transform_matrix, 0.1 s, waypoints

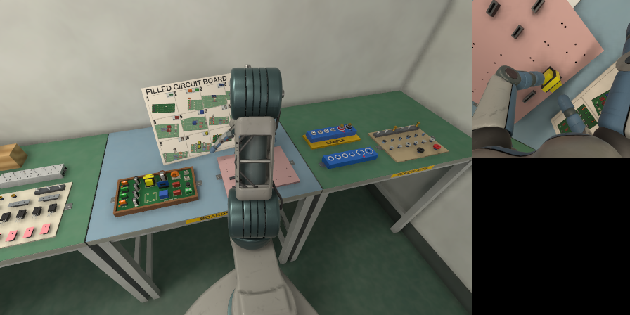R 509 -300 828, 0 0 -100, 92 -38 0, 36, tips 0 -27 157, 124 0 138, 0 28 157, -124 0 138. Base. Head -37 45. Camera 5 114 1436, 56 -42 -71, -60 -80 0
matrix: 0.384 0.923 0.002 0.509 0.923 -0.384 0.000 -0.300 0.001 0.002 -1.000 0.828; gripper: 0.036; thumb: 0.000 -0.027 0.157; index: 0.124 0.000 0.138; middle: 0.000 0.028 0.157; ring: -0.124 0.000 0.138
base: 0.000 0.000 0.000
head: -0.644 0.793

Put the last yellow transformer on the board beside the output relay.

matrix: 0.387 0.922 0.002 0.509 0.922 -0.387 -0.004 -0.300 -0.003 0.004 -1.000 0.806; middle: 0.000 0.028 0.158
head: -0.642 0.793
